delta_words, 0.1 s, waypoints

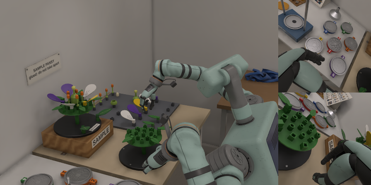R 17 757 1517, -3 100 2, -84 -1 -55, 13, tips 13 22 104, 13 58 105, 5 37 62. L 35 641 959, 5 48 88, 73 -62 29, 81, tips 13 10 103, 18 -89 104, 3 -89 105. Base. Camera 1680, -1 41 91, 100 3 0

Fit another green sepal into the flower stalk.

R right 14 down 24 away 41 tipnear 1 ccw 17 tipright 1 open 1t500500500i500501500m500500500 L near 1 tipaway 0 B500500500
